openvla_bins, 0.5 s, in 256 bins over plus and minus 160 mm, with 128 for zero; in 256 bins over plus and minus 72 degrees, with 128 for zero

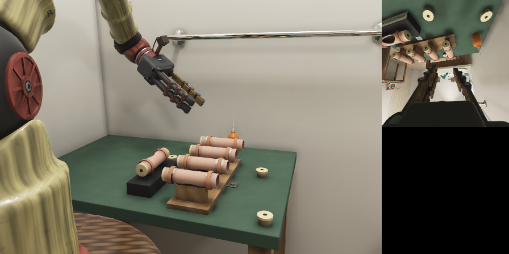R 3 -71 891, 69 66 -30, 57 -23 79, 44. Camera 336, -2 -97 -26

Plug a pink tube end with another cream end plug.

184 113 88 155 145 162 85
